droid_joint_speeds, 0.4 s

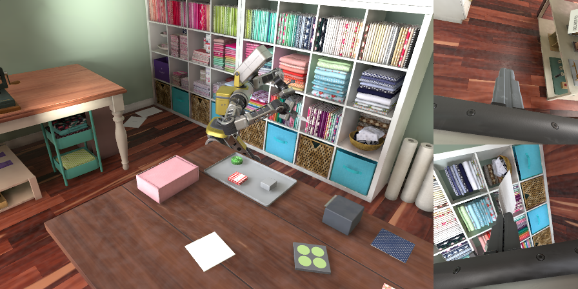R joints 70 88 -49 120 -55 51 -116, 424 -234 203, 51 73 -46, -26 -38 -89, 0. L joints 102 50 -82 137 -116 67 61, 414 61 150, 65 -45 -61, -56 -83 0, 0. Torso joints 272. Base. Camera 403 -2052 962, -22 84 -49, 97 26 2

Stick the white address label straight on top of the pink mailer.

[0.01, -0.02, 0.00, -0.01, -0.02, 0.01, 0.02, 1.00, 0.00, 0.01, 0.00, 0.00, 0.00, -0.01, -0.01, 1.00, 0.000, -0.312, -0.039, 0.598]
